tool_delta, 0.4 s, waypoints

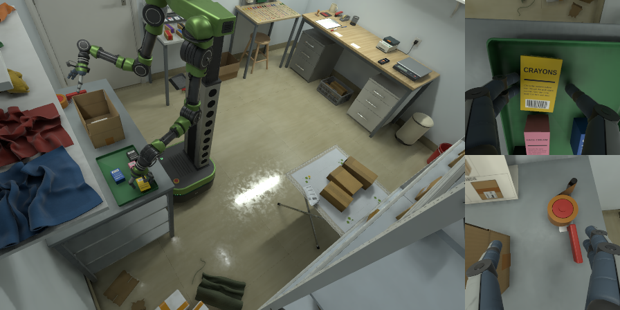R -825 1142 1365, -47 82 -34, -59 0 81, 126, tips 0 -75 145, 12 74 146, -12 74 147. L -304 1311 780, 4 100 -5, -85 0 -53, 73, tips 0 46 146, 12 -45 147, -12 -45 147. Base. Camera 1333, 13 77 62, 99 -16 0

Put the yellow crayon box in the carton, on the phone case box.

R500500500500500500500t500499500i500499500m500500500 L500500501500500500477t500489500i500512500m500512500 B500500500
